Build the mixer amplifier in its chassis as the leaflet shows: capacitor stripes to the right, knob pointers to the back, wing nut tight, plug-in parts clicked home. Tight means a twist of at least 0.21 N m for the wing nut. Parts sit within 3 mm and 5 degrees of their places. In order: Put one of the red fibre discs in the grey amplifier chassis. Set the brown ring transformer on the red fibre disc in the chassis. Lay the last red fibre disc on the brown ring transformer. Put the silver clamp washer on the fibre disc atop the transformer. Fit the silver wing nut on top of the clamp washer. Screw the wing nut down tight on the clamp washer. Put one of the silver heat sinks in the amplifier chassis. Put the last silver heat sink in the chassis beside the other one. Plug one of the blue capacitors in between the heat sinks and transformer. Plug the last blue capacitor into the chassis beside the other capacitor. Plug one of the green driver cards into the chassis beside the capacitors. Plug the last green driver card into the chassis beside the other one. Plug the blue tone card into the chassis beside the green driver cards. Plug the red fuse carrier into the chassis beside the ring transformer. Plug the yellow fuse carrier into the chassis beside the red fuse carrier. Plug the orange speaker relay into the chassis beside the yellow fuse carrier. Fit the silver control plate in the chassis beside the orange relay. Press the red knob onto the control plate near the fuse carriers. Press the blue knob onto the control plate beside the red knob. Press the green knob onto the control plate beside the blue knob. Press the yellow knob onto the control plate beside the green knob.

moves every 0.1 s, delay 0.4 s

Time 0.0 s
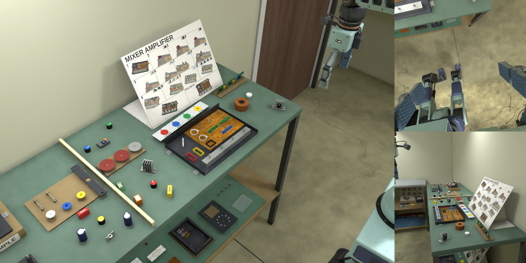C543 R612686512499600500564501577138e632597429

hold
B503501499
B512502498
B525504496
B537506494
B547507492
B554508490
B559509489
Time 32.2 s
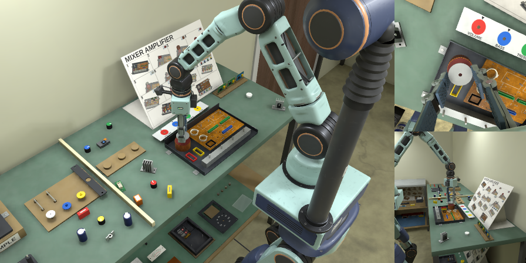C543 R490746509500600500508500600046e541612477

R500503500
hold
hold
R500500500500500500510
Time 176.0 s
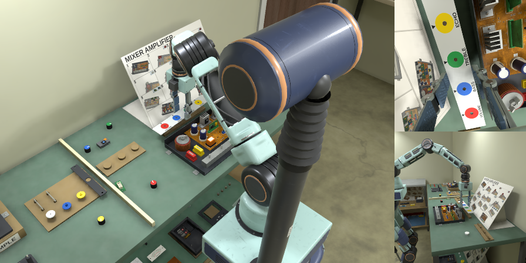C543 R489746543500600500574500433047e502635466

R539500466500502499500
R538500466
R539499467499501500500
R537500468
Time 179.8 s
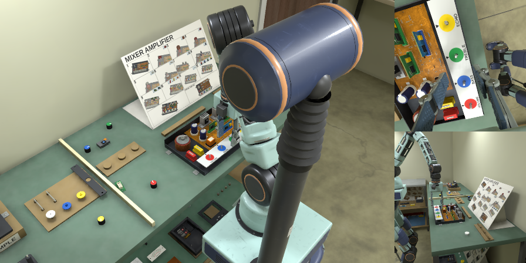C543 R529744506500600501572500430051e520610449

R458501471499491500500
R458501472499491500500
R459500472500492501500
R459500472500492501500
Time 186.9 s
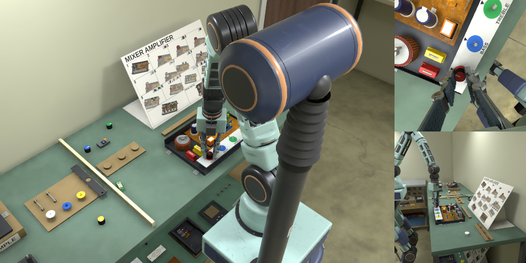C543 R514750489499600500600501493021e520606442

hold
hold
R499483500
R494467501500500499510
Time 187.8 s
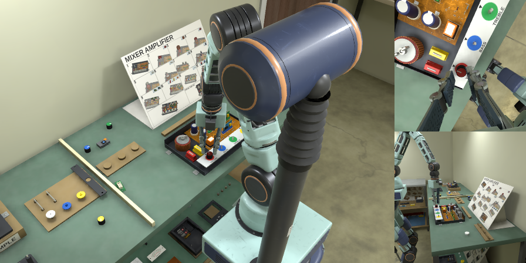C543 R513742490499600501600501492027e522603436

R447501506500501501500
R448500506
R448500506
R448500507500501500500
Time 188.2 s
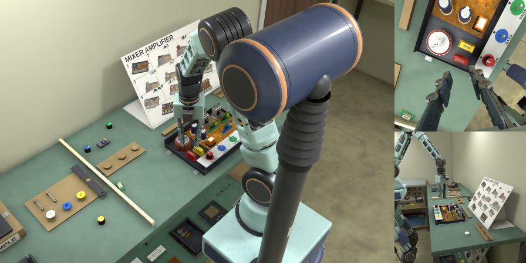C543 R490738493500600500600500491036e512606435

R449500507
R449500506
R449500506501501501500
R448500507
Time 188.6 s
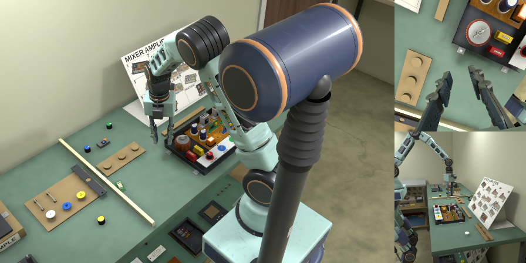C543 R470738495500600500600500490036e503611437

R447500507
R448501507500501501500
R448501506
R448500507
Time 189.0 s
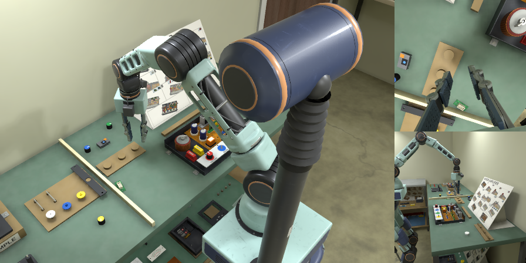C543 R447738498501600500599499489036e492621439

R450501507501501501500
R457509506
R463518506
R475524505
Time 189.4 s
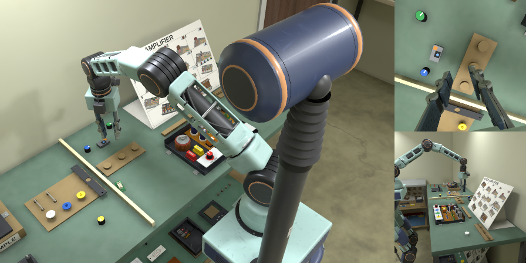C543 R424738501501600499599499488036e480636443

R488529503
R496523501
R498511501
R499502501500500501500
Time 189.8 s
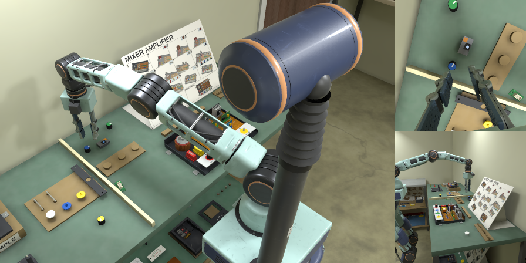C543 R404741503501600500599499487036e472660450

hold
hold
hold
R500507500500499500500
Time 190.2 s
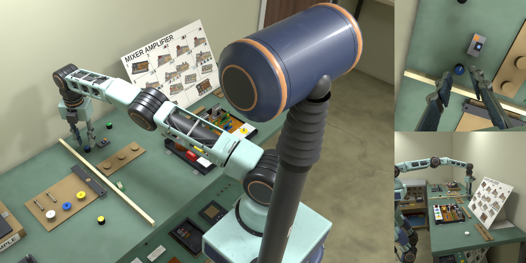C543 R401751504501600500599499487036e471669452

R500514501500498500500
R500518501500498500500
R499516501500498500500
R499509500
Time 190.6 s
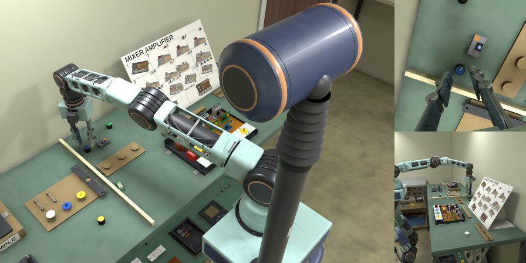C543 R401751504500600500599500487036e471669452

R500503500
hold
hold
hold
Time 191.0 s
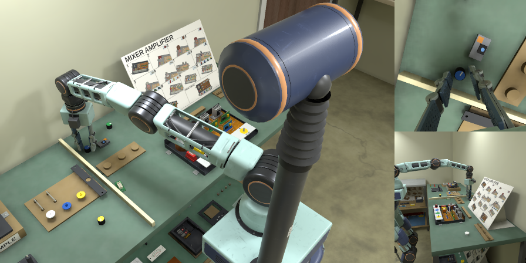C543 R401757504500600500599500490036e471673453

R500500500500500500464
hold
hold
hold
hold
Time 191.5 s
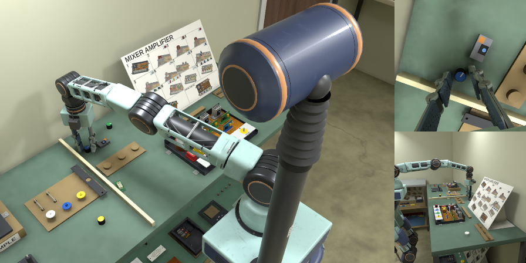C543 R401758504500600500599500490036e471674453

hold
hold
hold
R500483500
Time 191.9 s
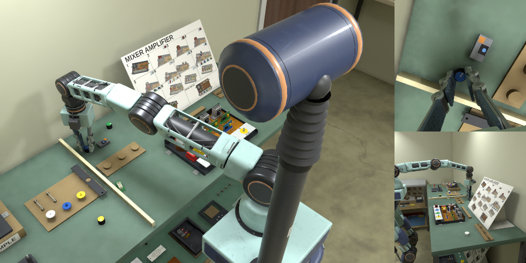C543 R401758504500600500599500490021e471674453

R502466500
R509457500500497500500
R519462499500494500500
R531475499500488500500e512443485
R542492499500483499500
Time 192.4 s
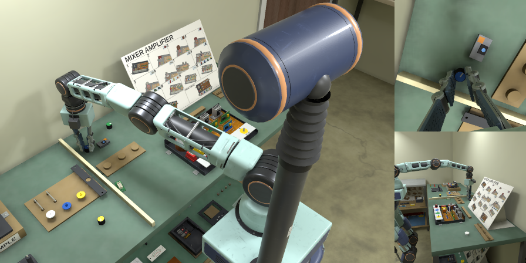C543 R401753505500600500599500490021e471669452

R548500499500481499500
R551500499499479499500
R552499498499479499500
R551500498500479499500
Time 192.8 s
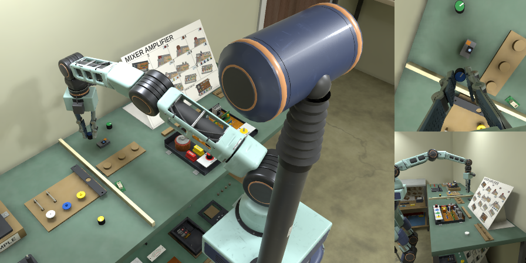C543 R409740504499600500600501500021e475651448

R550501498500479499500
R551501499499479498500
R552500499499478499500
R551499499500479499500
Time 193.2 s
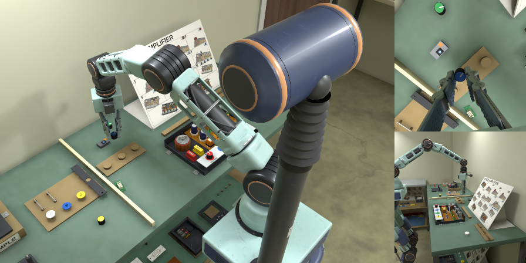C543 R431740504499600500595501531021e485631446

R552500499500479499500
R550500499499479499500
R551500499499478499500
R551500499500479499500
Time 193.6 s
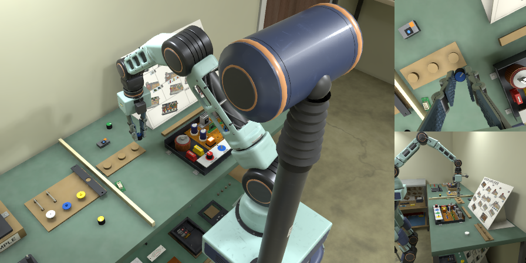C543 R454740503499600500580501560021e498619446

R552500499500479499500
R552499499499479499500
R551500499499479499500
R550500499500479500500
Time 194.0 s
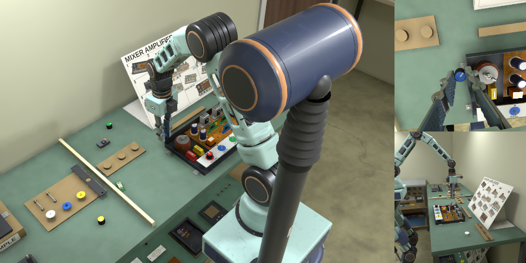C543 R479740502500600500552500585021e515610446

R551500499500479500500
R550500498500479499500
R541505499500483499500
R530510499499488499500
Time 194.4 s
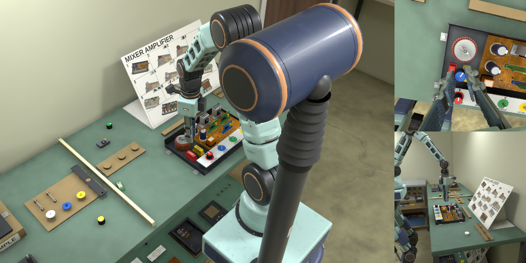C543 R499740502500600500526500596021e524607446

R516509500499493499500
hold
R500500499
hold
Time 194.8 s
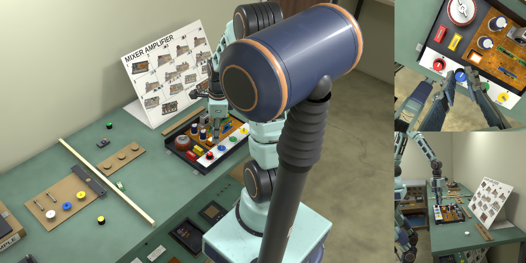C543 R520741501499600500497500600021e535604446

hold
R500503501
R501507501500500501500
R501508501
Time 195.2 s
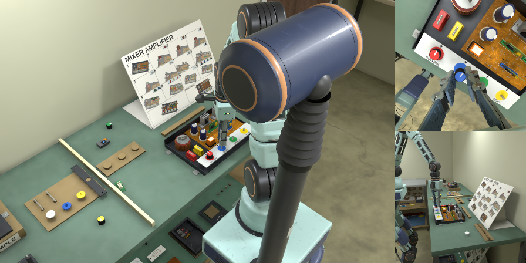C543 R524743501500600500490500600021e537605447

R500508500501500501500
R500508499
R500508500
R500508500
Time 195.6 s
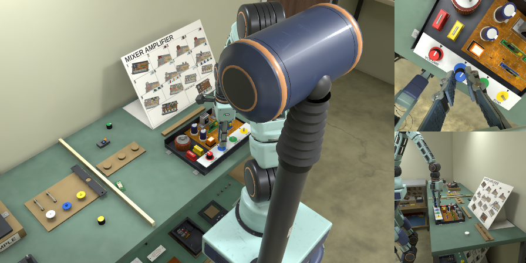C543 R525745501500600500491500600021e537605449

R500508500
R500507500
R500509500
R500510500
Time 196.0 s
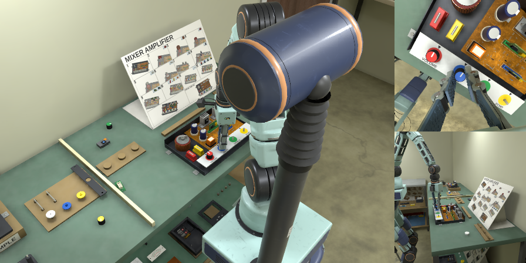C543 R525749501499600500491500600021e537607452

hold
hold
R500504500
R500500499
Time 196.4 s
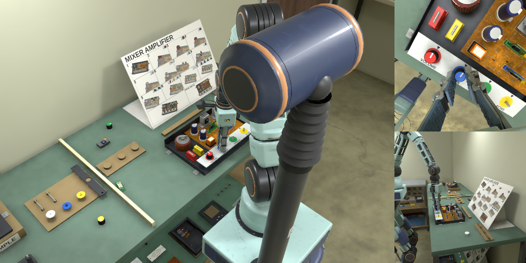C543 R525750501499600501491499600021e537607452

R500499499
hold
R500498500
hold
